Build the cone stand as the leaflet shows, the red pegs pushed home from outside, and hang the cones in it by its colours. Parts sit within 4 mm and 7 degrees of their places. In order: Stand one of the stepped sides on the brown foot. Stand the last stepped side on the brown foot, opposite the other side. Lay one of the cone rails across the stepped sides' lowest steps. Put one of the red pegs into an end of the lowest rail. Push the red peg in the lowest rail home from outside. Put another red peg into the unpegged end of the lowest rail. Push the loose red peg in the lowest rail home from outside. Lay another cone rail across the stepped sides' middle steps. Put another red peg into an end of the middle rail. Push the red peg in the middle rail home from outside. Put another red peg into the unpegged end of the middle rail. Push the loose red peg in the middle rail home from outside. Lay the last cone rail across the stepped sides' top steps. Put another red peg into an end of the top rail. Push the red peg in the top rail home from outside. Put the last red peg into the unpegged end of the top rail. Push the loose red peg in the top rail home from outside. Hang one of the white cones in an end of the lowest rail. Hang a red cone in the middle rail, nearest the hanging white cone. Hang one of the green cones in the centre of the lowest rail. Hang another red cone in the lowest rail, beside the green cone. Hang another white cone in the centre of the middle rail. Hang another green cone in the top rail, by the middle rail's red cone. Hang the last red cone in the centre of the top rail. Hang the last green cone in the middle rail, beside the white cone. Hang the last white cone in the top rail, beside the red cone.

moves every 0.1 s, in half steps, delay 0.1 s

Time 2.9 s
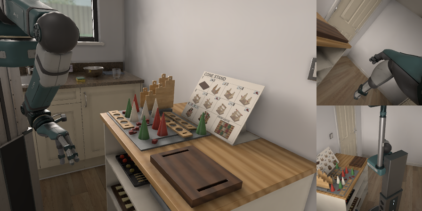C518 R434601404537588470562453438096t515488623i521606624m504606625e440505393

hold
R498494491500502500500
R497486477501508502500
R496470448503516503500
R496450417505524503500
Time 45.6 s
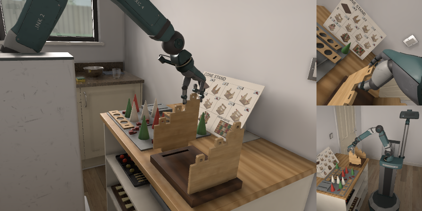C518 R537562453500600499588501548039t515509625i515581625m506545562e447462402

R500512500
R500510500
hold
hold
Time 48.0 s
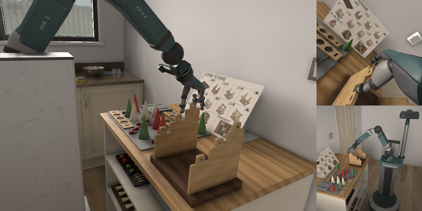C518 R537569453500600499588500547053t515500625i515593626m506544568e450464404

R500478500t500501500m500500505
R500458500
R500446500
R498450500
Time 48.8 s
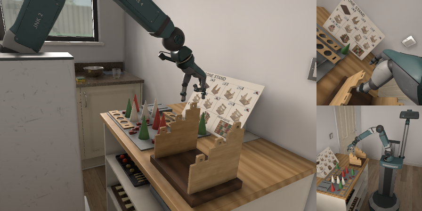C518 R537558453500600499588500547052t515501625i515593626m506543574e445461401

hold
hold
hold
hold
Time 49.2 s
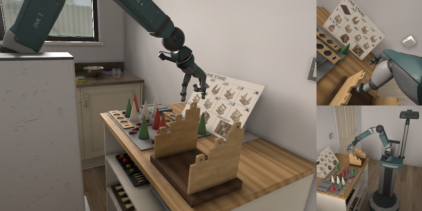C518 R537558453500600499588500547052t515501625i515593626m506543574e445461401

Rt500498500i500502500
Rt500494500i500507500
Rt500490499i500510499
Rt501489498i501509498
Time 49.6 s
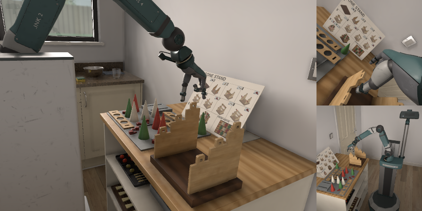C518 R537558453500600499588500547059t515497625i515599626m506543574e445461401

hold
hold
hold
hold
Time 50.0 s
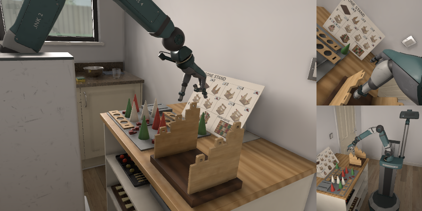C518 R537558453500600499588500547071t515488623i516605624m506543574e445461401

hold
hold
hold
B502500500
B509500503
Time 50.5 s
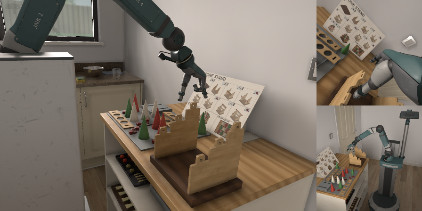C518 R537558453500600499588500547071t516488623i516605624m506543574e445461401

B521500507
B535500512
B547501516
B556501519
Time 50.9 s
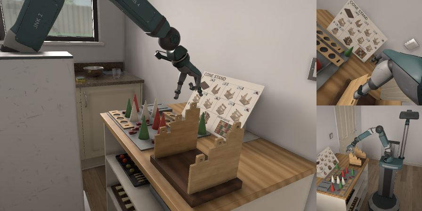C518 R532558462500600499587500549071t516488623i516605624m506543574e441461409

B561501520
B564501520
B564501521
B560501520
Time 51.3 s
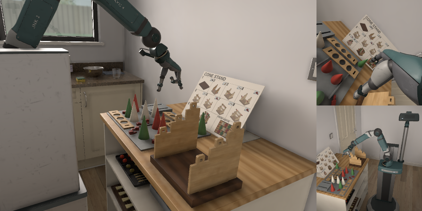C518 R514558490500600499584500554071t516488623i516605624m506543574e427461432

R500500500 B553501518
B543501514
B531501509
B518500505
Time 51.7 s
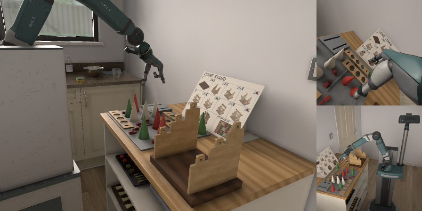C518 R496558515500600499581500558071t516488623i516605624m506543574e412461452

B508500500
B511500497
B523500494
B538500490
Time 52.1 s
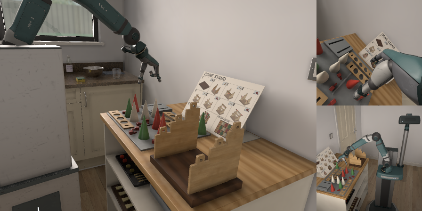C518 R493558520500600499581500559071t516488623i516605624m506543574e408461457

R494500507 B549500486
B558499484
B562499483
B564499483
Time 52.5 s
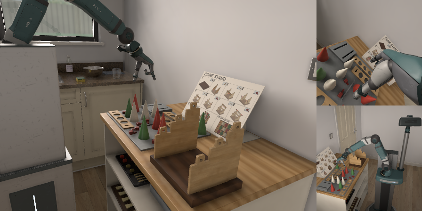C518 R485558533500600499583500556071t516488623i516605624m506543574e399461472

B563499484
B559499485
B551500487
B541500490
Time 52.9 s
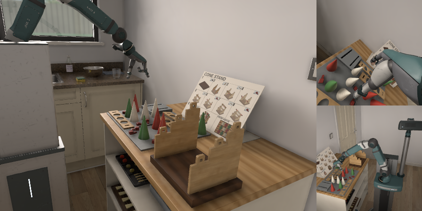C518 R475558550500600499585500552071t516488623i516605624m506543574e386461493

B529500492
B515500495
hold
hold
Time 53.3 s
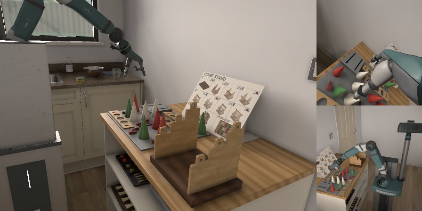C518 R470558559500600499587500550071t516488623i516605624m506543574e380461504

hold
hold
hold
hold
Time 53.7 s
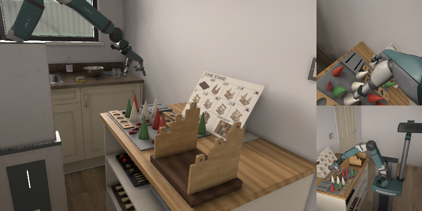C518 R470558558500600499587500550071t516488623i516605624m506543574e380461504

hold
hold
hold
hold
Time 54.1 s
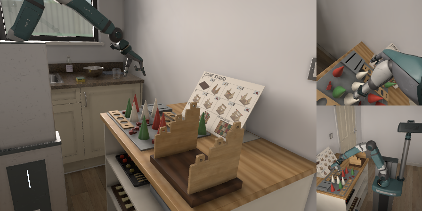C518 R470558559500600499587500550071t516488623i516605624m506543574e380461504

hold
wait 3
R496514493500500498500t499512501i499494501
R490534483503502497500t500517500i500488501
R479564466503504495500t500515497i500488501
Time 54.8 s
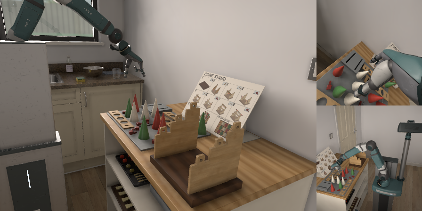C518 R469560558501600499587500550062t515495624i515600626m506543574e380461504

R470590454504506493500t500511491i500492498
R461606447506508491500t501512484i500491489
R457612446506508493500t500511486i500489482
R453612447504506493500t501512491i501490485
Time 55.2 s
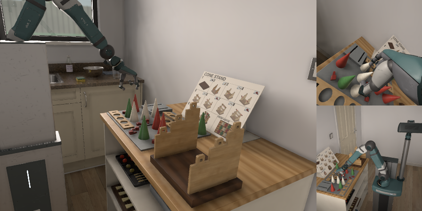C518 R463579548506600503589493545035t517513612i515583619m506543574e383462504

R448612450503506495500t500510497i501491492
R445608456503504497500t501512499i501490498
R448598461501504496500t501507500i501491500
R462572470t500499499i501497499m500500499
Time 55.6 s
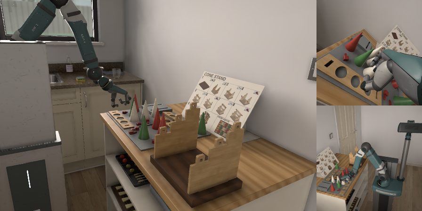C518 R452602539510599505590489542015t517527606i517571608m506543574e394469507

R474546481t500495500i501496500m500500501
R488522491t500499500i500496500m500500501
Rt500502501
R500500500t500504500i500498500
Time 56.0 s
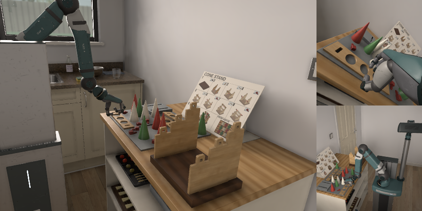C518 R447611535511599505590488541014t517525606i517565608m506543574e401476510

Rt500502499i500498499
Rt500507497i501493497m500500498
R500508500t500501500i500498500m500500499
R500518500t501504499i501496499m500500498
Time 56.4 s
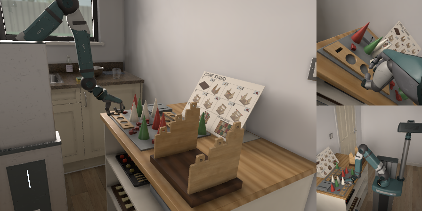C518 R447611535511599505590488541006t517531605i518561606m506543573e402476510

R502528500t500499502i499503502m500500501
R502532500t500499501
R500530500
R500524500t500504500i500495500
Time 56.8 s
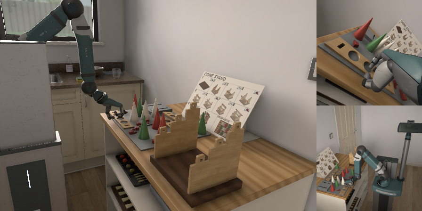C518 R448617535511599505590488541007t517531606i518563608m506543574e406480512

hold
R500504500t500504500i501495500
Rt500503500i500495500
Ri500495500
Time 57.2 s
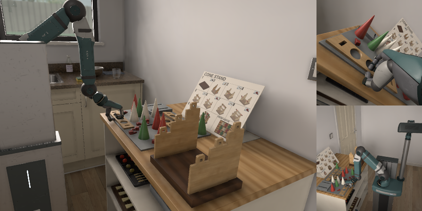C518 R447619535511599505590488541001t517535606i518558608m506543574e408483513

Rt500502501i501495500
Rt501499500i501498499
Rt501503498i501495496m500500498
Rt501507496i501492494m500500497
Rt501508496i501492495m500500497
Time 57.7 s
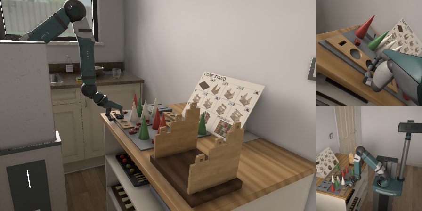C518 R448619535511599505590488541000t517536605i519554608m506543573e408483513

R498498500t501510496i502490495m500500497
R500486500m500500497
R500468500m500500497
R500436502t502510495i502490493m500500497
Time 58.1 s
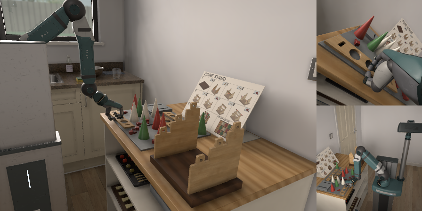C518 R448618535511599505590488541000t517536606i519554608m507543569e407482513

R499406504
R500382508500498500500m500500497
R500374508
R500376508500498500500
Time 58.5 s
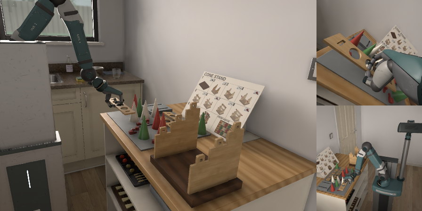C518 R448597536511599505590488542000t518536606i522554608m507544565e392468506

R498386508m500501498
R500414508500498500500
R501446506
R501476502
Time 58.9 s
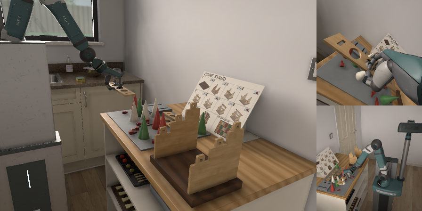C518 R447576538511599505589488543000t518536606i522554608m507544563e371457497

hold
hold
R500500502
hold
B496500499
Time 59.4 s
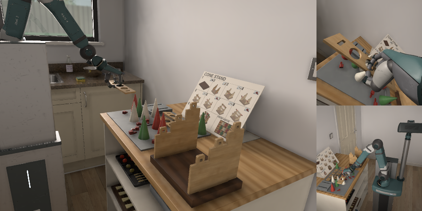C518 R447574538511599505589488543000t518536606i522554608m507544563e368456496

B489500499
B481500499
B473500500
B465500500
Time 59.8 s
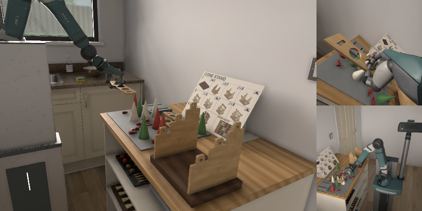C518 R450574533511599505590488543000t518536606i522554608m507544563e370456492

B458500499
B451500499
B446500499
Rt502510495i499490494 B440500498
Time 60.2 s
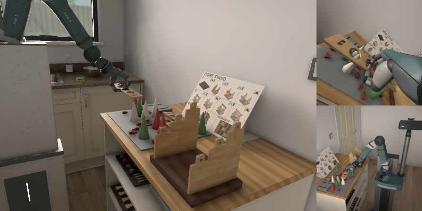C518 R460574516511599505590488542000t518536606i522554608m507544563e378456477

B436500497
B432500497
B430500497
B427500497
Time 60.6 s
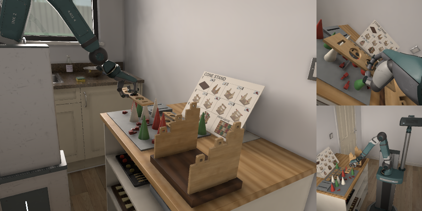C518 R471574495511599505590488542000t519536606i522553608m507544563e391456454

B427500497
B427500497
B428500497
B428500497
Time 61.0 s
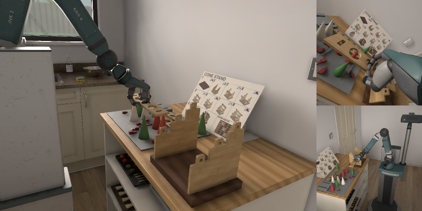C518 R487574467511599505590488541000t519536606i522553608m507544563e406456427

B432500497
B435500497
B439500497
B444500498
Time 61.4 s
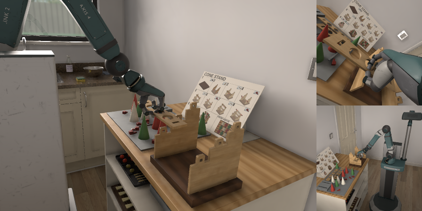C518 R503574438511599505591488540000t519536606i522553608m507544563e420456401

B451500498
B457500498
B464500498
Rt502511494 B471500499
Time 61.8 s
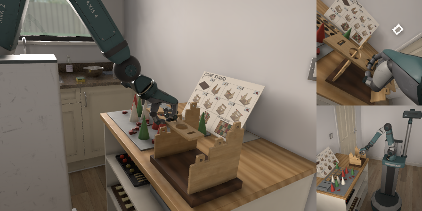C518 R512574419511599505591488540000t519536606i522553608m507544563e431456382

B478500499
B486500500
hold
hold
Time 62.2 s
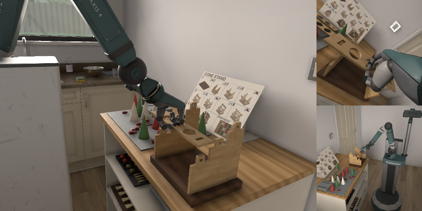C518 R516574412511599505591488540000t519536606i522554608m507544563e435456373

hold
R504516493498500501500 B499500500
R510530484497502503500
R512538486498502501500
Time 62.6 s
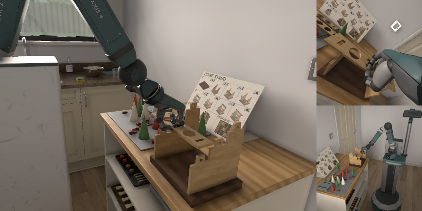C518 R517576411510599504591489540000t519536606i522554608m507544563e436457373

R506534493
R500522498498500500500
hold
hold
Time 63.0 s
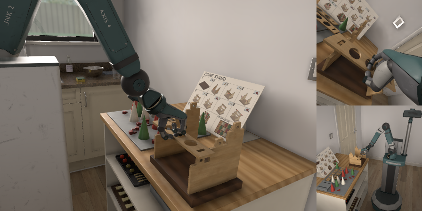C518 R518582409510599503591490539000t519536606i522554608m507544563e443459375

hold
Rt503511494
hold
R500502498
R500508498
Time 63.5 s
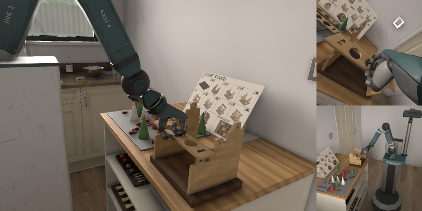C518 R518582409510599502591490539000t519536606i522554608m507544563e443459375

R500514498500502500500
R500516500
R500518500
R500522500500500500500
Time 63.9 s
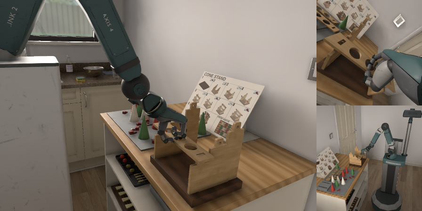C518 R518585409510599503592490539000t519536606i522554608m507544563e445460376

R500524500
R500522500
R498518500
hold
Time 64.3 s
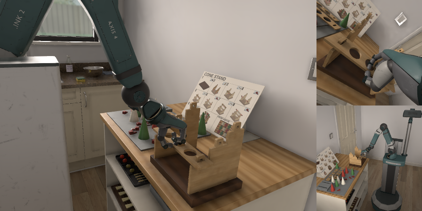C518 R518590409510599503592490539000t519536606i522554608m507544563e450462378

R500502500
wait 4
R500500502
hold
hold
hold
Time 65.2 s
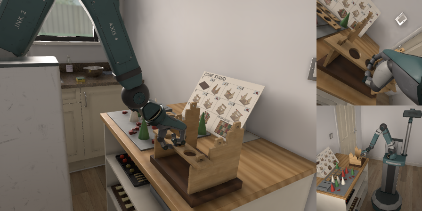C518 R518590409510599503592490539000t519536606i522554608m507544563e451462378

R500502500t502506497i499494496
Rt499500500i500499500
Rt500498500i500502500
Rt500495501i501504500
Rt500493500i501512500m500499503
Rt499492501i499511499m500500506
Rt499497500i497506499m500499507
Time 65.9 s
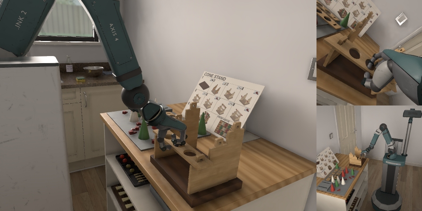C518 R518591409510599503592490539008t519530606i523562608m507544565e451462378

Rt499500500i496501500m500500506
R500492500m500500505
R500482500t499501500i498499500
R500468500
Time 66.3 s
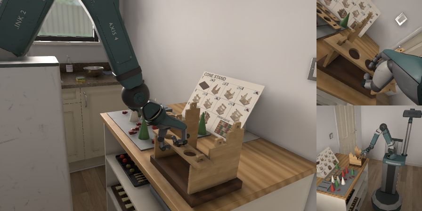C518 R518590409510599503592490539011t518528606i519565608m507544573e451462378

R500450500
R500446500m500500501
R500458500
R500476502
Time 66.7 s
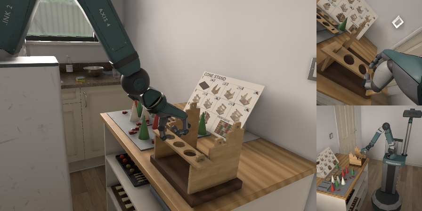C518 R518580409510599503592490539010t517529606i518565608m507544574e442458375

hold
R500498500
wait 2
Rt500499501i499501502
Rt501493509i498509511
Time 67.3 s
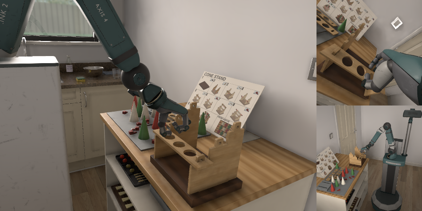C518 R518578409510599503592490539010t517529606i518565608m507544574e440457373

Rt501481517i497524517
Rt501470516i499532513
Rt499471508i500525504
Rt498479500i501513499
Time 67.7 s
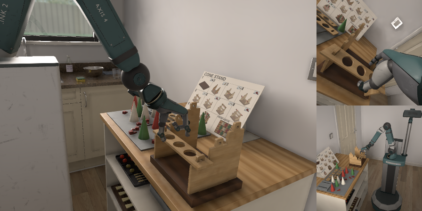C518 R518578409510599503592490539050t519504625i515596626m507544574e440458374

Rt497489498i500507498
Ri500504499
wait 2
Rt500499500
R496496499t500511501i500488501
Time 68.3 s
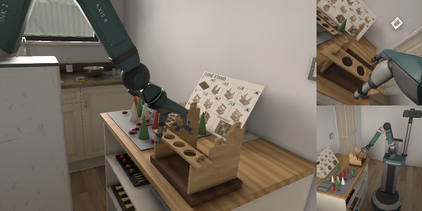C518 R518578409510599503592490539071t515488623i515605624m507544574e440458374

R489490495
R476480490t500513501i500486500
R463470483t500508500i500487500
R459468482i500486500
